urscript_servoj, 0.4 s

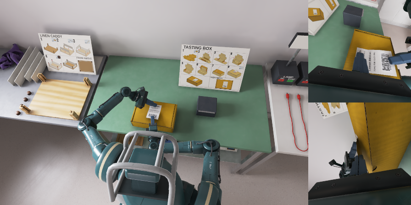R joints 66 -6 -106 104 164 83 -171, 400 200 100, 85 49 -18, -19 -4 -98, 0. L joints 42 61 -43 93 118 -64 114, 494 230 96, 19 -81 -56, -98 -22 -1, 0. Torso joints 355. Base. Camera -33 -131 1220, 42 29 -86, 42 -90 -9
servoj([1.1552, -0.0973, -1.8487, 1.8091, 2.8562, 1.4517, -2.9852]) # right
rq_move(255) # right
servoj([0.7410, 1.0634, -0.7579, 1.6182, 2.0639, -1.1154, 1.9893]) # left
rq_move(255) # left
set_torso([0.355])
set_base([0.000, 0.000, 0.0000])

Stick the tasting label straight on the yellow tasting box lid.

servoj([1.1785, -0.0112, -1.8781, 1.9498, 2.8183, 1.3810, -2.9680]) # right
rq_move(222) # right
servoj([0.7410, 1.0615, -0.7630, 1.6155, 2.0573, -1.1182, 1.9909]) # left
rq_move(252) # left
set_base([0.000, 0.000, 0.0002])
